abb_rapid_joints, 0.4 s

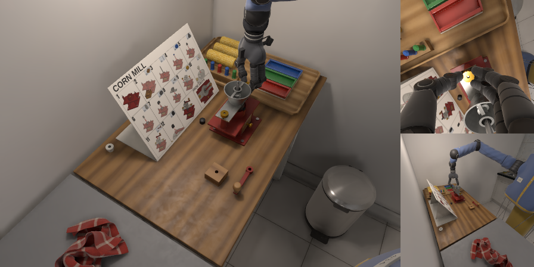R joints 118 43 -124 98 -75 19 -31, 791 -344 143, -3 0 -100, -99 13 3, 16, tips 0 -20 175, 15 18 177, -15 18 177. Torso joints 613. Base. Camera 221 301 873, 51 -39 -77, -60 -80 0
MoveAbsJ [118.1,43.1,-123.6,98.1,-74.6,19.0,-31.3], vmax, fine, tool0;
g_MoveTo 15.6;
Set_thumb [0.0,-20.0,175.5];
Set_index [15.2,18.2,176.8];
Set_middle [-15.2,18.0,176.6];
Set_torso [613.1];
Set_base [0.0,0.0,0.0];

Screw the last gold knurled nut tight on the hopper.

MoveAbsJ [118.2,43.1,-123.7,98.1,-74.6,19.1,-33.4], vmax, fine, tool0;
g_MoveTo 0.8;
Set_thumb [0.0,-14.9,173.4];
Set_index [15.2,15.2,175.8];
Set_middle [-15.2,15.0,175.6];
Set_base [0.0,0.1,0.0];
